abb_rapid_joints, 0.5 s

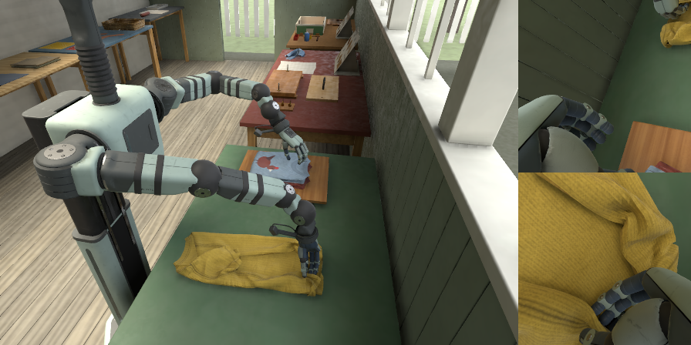R joints 83 -20 15 27 33 -41 -91, 609 -68 825, 8 -65 -75, 23 75 -62, 14, tips 13 26 104, 18 53 105, 3 53 105, -11 53 103. L joints 57 75 121 106 47 8 -99, 517 322 963, 15 0 -99, -86 50 -13, 40, tips 12 -13 104, 18 -66 105, 3 -65 105, -10 -66 102. Torso joints 785. Base. Camera 621 -679 1610, -19 80 -58, 98 22 -2
T_ROB_R: MoveAbsJ [83.5,-19.5,14.7,26.7,32.5,-40.8,-91.1], vmax, fine, tool0;
T_ROB_R: g_MoveTo 14.4;
T_ROB_R: Set_thumb [12.6,25.9,104.1];
T_ROB_R: Set_index [17.9,52.8,105.1];
T_ROB_R: Set_middle [3.2,53.0,105.2];
T_ROB_R: Set_ring [-10.5,53.0,102.6];
T_ROB_L: MoveAbsJ [57.2,75.2,121.3,106.3,46.6,8.0,-99.0], vmax, fine, tool0;
T_ROB_L: g_MoveTo 39.7;
T_ROB_L: Set_thumb [12.2,-13.3,104.4];
T_ROB_L: Set_index [17.6,-65.7,105.3];
T_ROB_L: Set_middle [3.3,-65.4,105.1];
T_ROB_L: Set_ring [-10.2,-66.2,102.4];
Set_torso [785.1];
Set_base [0.0,0.0,0.0];

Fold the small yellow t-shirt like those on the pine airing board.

T_ROB_R: MoveAbsJ [84.8,-19.0,16.5,29.2,33.4,-39.2,-91.7], vmax, fine, tool0;
T_ROB_R: g_MoveTo 14.8;
T_ROB_R: Set_thumb [12.5,24.9,104.6];
T_ROB_R: Set_index [17.9,52.7,105.1];
T_ROB_R: Set_middle [3.1,53.2,105.6];
T_ROB_R: Set_ring [-10.5,53.1,102.5];
T_ROB_L: g_MoveTo 40.2;
T_ROB_L: Set_thumb [12.8,-13.7,104.4];
T_ROB_L: Set_index [17.6,-66.2,105.3];
T_ROB_L: Set_middle [3.2,-65.5,105.2];
T_ROB_L: Set_ring [-10.2,-66.1,102.4];
Set_base [0.1,-0.1,0.0];
